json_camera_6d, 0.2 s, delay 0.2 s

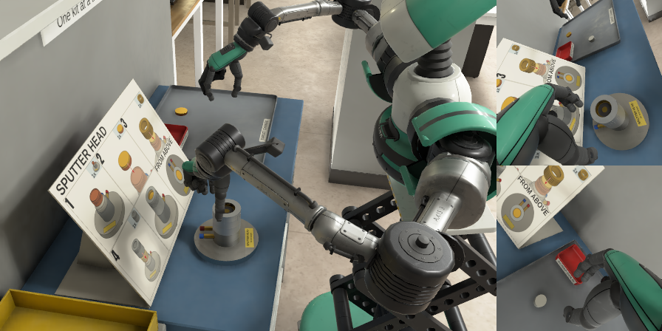R -68 -189 1347, -4 81 58, -97 11 -22, 47, tips 15 16 124, 23 78 125, 6 78 125, -10 40 65, -21 39 59. L -68 70 1004, -4 82 58, 29 56 -78, 67, tips 15 -6 125, 24 -88 126, 6 -88 125, -10 -40 66, -21 -39 60. Base. Camera 1643, 3 -81 -58
{"right": {"position": [-0.068, -0.189, 1.347], "rotation": [0.240, 0.572, -0.784, -0.970, 0.112, -0.216], "gripper": 0.047, "thumb": [0.015, 0.016, 0.124], "index": [0.023, 0.078, 0.125], "middle": [0.006, 0.078, 0.125], "ring": [-0.010, 0.040, 0.065], "little": [-0.021, 0.039, 0.059]}, "left": {"position": [-0.068, 0.070, 1.004], "rotation": [0.956, -0.135, 0.259, 0.290, 0.562, -0.775], "gripper": 0.067, "thumb": [0.015, -0.006, 0.125], "index": [0.024, -0.088, 0.126], "middle": [0.006, -0.088, 0.125], "ring": [-0.010, -0.040, 0.066], "little": [-0.021, -0.039, 0.060]}, "base": [0.000, 0.000, 0.000]}

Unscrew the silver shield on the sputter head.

{"right": {"position": [-0.067, -0.189, 1.347], "rotation": [0.239, 0.573, -0.784, -0.970, 0.111, -0.214], "gripper": 0.050, "thumb": [0.015, 0.014, 0.124], "index": [0.024, 0.079, 0.126], "middle": [0.006, 0.079, 0.125], "ring": [-0.010, 0.041, 0.066], "little": [-0.022, 0.039, 0.060]}, "left": {"position": [-0.044, 0.058, 1.041], "rotation": [0.967, 0.173, -0.187, -0.253, 0.558, -0.791], "gripper": 0.068, "thumb": [0.015, -0.006, 0.124], "index": [0.024, -0.089, 0.126], "middle": [0.006, -0.089, 0.125], "ring": [-0.010, -0.041, 0.066], "little": [-0.021, -0.039, 0.060]}, "base": [0.000, 0.000, 0.000]}
